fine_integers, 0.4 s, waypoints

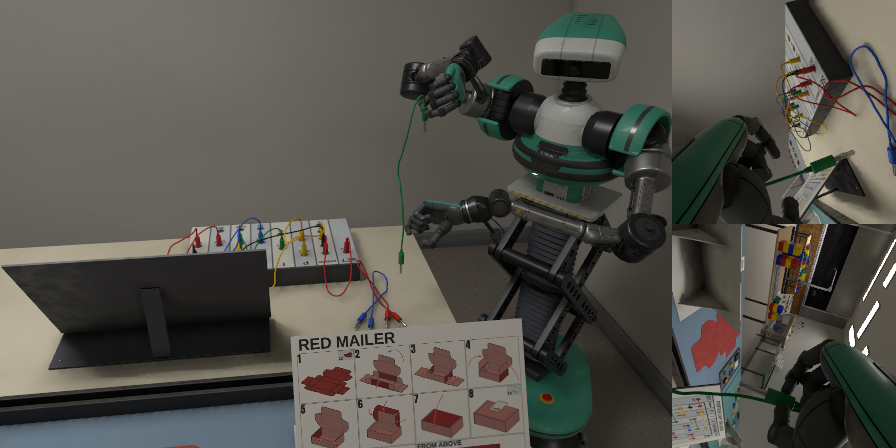R 607 -67 523, 79 -43 -44, 48 87 1, 2, tips 18 34 106, 19 57 107, 7 45 63, -10 44 56, -22 42 50. L 621 -50 209, 87 -17 -45, 20 98 2, 27, tips 16 -18 107, 16 -76 108, 6 -43 74, -10 -40 66, -21 -39 60. Base. Camera 1587 737 924, -59 -65 -48, -74 67 0
60725,-6715,52260,5194,19775,-3060,185,1795,3420,10590,1905,5718,10734,652,4491,6281,-993,4359,5561,-2192,4170,5042,62064,-5018,20889,2140,20331,-1098,2694,1587,-1777,10653,1618,-7625,10786,631,-4317,7436,-1000,-4030,6605,-2105,-3925,5980,0,0,0

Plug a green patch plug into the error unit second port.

60722,-6717,52279,5189,19775,-3058,0,1893,4134,10209,2048,5023,10356,654,4490,6290,-1006,4383,5552,-2138,4123,5120,62858,-5593,20971,1162,20399,-498,2691,1578,-1782,10651,1616,-7627,10781,632,-4326,7368,-1005,-3972,6577,-2074,-3926,5998,7,8,-3
